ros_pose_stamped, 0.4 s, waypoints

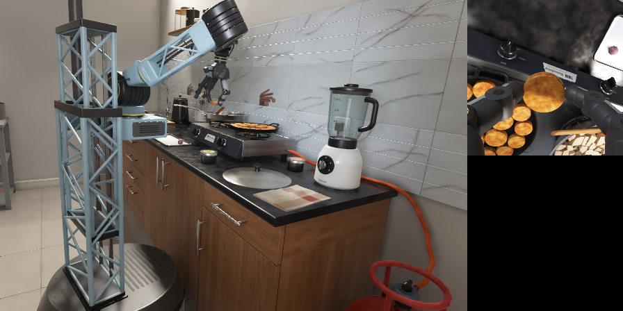R 486 -42 1094, -1 13 -99, -12 98 13, 47, tips 0 -37 175, 30 101 173, 0 33 178, -30 107 171. Base. Camera -464 -1168 1157, 68 69 -23, 72 -69 7
pose: {position: {x: 0.4858, y: -0.0425, z: 1.0940}, orientation: {x: -0.061, y: 0.996, z: 0.065, w: 0.000}}
gripper: {position: 0.0471}
thumb: {thumb_x: 0.0000, thumb_y: -0.0372, thumb_z: 0.1754}
index: {index_x: 0.0303, index_y: 0.1009, index_z: 0.1733}
middle: {middle_x: 0.0000, middle_y: 0.0332, middle_z: 0.1778}
ring: {ring_x: -0.0303, ring_y: 0.1065, ring_z: 0.1712}
base: {forward: 0.0000, left: 0.0000, turn_left: 0.000}

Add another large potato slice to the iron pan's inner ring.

pose: {position: {x: 0.5544, y: -0.1640, z: 1.0504}, orientation: {x: -0.145, y: 0.987, z: 0.067, w: -0.007}}
gripper: {position: 0.0325}
thumb: {thumb_x: 0.0000, thumb_y: -0.0330, thumb_z: 0.1748}
index: {index_x: 0.0303, index_y: 0.1006, index_z: 0.1735}
middle: {middle_x: 0.0000, middle_y: 0.0271, middle_z: 0.1766}
ring: {ring_x: -0.0303, ring_y: 0.1118, ring_z: 0.1676}
